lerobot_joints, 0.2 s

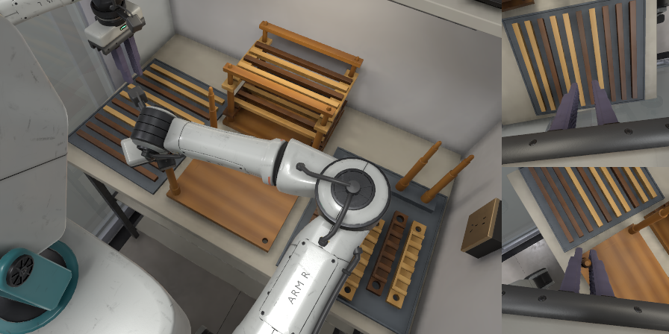R joints 108 7 -97 108 -94 64 -127, 387 121 179, 26 33 -91, 79 -62 0, 13. L joints 107 48 -103 76 -79 93 -65, 540 340 189, 0 0 -100, -100 4 0, 25. Torso joints 340. Base. Camera 113 -236 846, 46 23 -86, 51 -86 4
{"right_j1.pos": 107.8, "right_j2.pos": 7.3, "right_j3.pos": -96.6, "right_j4.pos": 108.2, "right_j5.pos": -94.0, "right_j6.pos": 64.4, "right_j7.pos": -127.3, "right_grip.pos": 10, "left_j1.pos": 107.4, "left_j2.pos": 47.9, "left_j3.pos": -102.6, "left_j4.pos": 75.8, "left_j5.pos": -79.0, "left_j6.pos": 93.1, "left_j7.pos": -65.3, "left_grip.pos": 19, "t1.pos": 340.1, "forward.pos": 0.0, "left.pos": 0.0, "turn_left.pos": 0.0}

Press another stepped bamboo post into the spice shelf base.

{"right_j1.pos": 107.0, "right_j2.pos": 7.1, "right_j3.pos": -97.5, "right_j4.pos": 108.2, "right_j5.pos": -95.2, "right_j6.pos": 63.7, "right_j7.pos": -126.9, "right_grip.pos": 0, "left_j1.pos": 107.2, "left_j2.pos": 47.7, "left_j3.pos": -102.6, "left_j4.pos": 75.5, "left_j5.pos": -78.9, "left_j6.pos": 93.1, "left_j7.pos": -65.5, "left_grip.pos": 19, "t1.pos": 340.0, "forward.pos": 0.0, "left.pos": 0.0, "turn_left.pos": 0.0}
